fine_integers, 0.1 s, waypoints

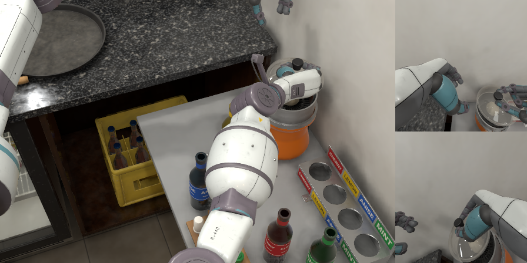R 851 523 318, 14 89 -43, 99 -15 1, 10, tips 21 37 153, 23 80 154, 9 55 79. L 800 653 393, 22 -31 -92, -83 -56 -1, 58, tips 21 -19 153, 30 -97 155, 6 -97 155. Camera 521 -435 1264, 5 63 -78, 100 -7 0
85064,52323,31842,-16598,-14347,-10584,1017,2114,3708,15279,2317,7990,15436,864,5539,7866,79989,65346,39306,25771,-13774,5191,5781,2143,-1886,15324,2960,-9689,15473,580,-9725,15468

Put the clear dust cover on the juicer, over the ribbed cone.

84675,52404,29145,-16597,-14343,-10586,0,2417,5878,14591,2650,5819,14736,864,5461,7935,80017,65286,39263,25770,-13775,5191,5791,2127,-1900,15324,2958,-9683,15476,583,-9712,15468
